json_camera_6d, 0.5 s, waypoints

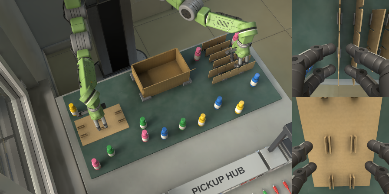R -236 114 1731, 5 47 88, -39 -81 45, 79, tips 18 -48 147, 18 47 147, -18 47 147, -18 -47 147. L 472 -187 1762, 4 47 88, -39 -81 44, 13, tips 18 15 147, 18 -14 147, -18 -15 147, -18 15 147. Base. Camera 1647, -4 -47 -88
{"right": {"position": [-0.236, 0.114, 1.731], "rotation": [-0.921, 0.363, -0.142, -0.387, -0.807, 0.446], "gripper": 0.079, "thumb": [0.018, -0.048, 0.147], "index": [0.018, 0.047, 0.147], "middle": [-0.018, 0.047, 0.147], "ring": [-0.018, -0.047, 0.147]}, "left": {"position": [0.472, -0.187, 1.762], "rotation": [-0.920, 0.363, -0.145, -0.389, -0.807, 0.445], "gripper": 0.013, "thumb": [0.018, 0.015, 0.147], "index": [0.018, -0.014, 0.147], "middle": [-0.018, -0.015, 0.147], "ring": [-0.018, 0.015, 0.147]}, "base": [0.000, 0.000, 0.000]}

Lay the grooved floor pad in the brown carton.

{"right": {"position": [-0.232, 0.137, 1.773], "rotation": [-0.921, 0.363, -0.142, -0.387, -0.807, 0.446], "gripper": 0.080, "thumb": [0.018, -0.048, 0.147], "index": [0.018, 0.048, 0.147], "middle": [-0.018, 0.047, 0.147], "ring": [-0.018, -0.047, 0.147]}, "left": {"position": [0.472, -0.187, 1.762], "rotation": [-0.920, 0.363, -0.146, -0.389, -0.807, 0.445], "gripper": 0.013, "thumb": [0.018, 0.015, 0.147], "index": [0.018, -0.014, 0.147], "middle": [-0.018, -0.015, 0.147], "ring": [-0.018, 0.015, 0.147]}, "base": [0.000, 0.000, 0.000]}
